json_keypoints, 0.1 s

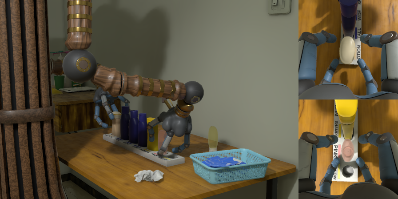R 402 -166 62, -10 60 -80, 78 -45 -44, 79, tips 0 -50 179, 50 0 179, 0 49 179, -50 0 179. L 343 220 96, 12 -62 -77, -60 -67 45, 90, tips 0 55 179, 55 0 179, 0 -54 179, -54 0 179. Camera -340 -1623 495, 42 90 -15, 91 -42 -1
{"right": {"points": [414.3, -237.3, 157.1, 363.2, -143.5, 83.4, 440.6, -187.8, 40.0], "thumb": [0.0, -49.7, 179.0], "index": [49.7, -0.1, 179.0], "middle": [-0.5, 49.1, 179.1], "ring": [-49.6, 0.0, 179.1]}, "left": {"points": [328.6, 294.5, 189.0, 310.2, 183.2, 120.8, 375.7, 256.2, 72.0], "thumb": [0.0, 54.7, 178.9], "index": [54.5, 0.0, 178.7], "middle": [0.0, -54.4, 179.1], "ring": [-54.4, 0.0, 179.2]}}

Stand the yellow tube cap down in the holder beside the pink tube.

{"right": {"points": [414.4, -236.9, 179.5, 363.1, -143.0, 105.8, 440.7, -187.4, 62.4], "thumb": [0.0, -50.1, 178.8], "index": [50.1, 0.7, 179.0], "middle": [-0.5, 49.3, 179.1], "ring": [-49.4, 0.0, 179.3]}, "left": {"points": [328.7, 295.0, 208.5, 310.1, 183.5, 140.3, 375.9, 256.7, 91.3], "thumb": [0.0, 54.9, 178.9], "index": [55.3, 0.4, 179.4], "middle": [-0.1, -54.8, 179.2], "ring": [-54.8, 0.1, 179.3]}}
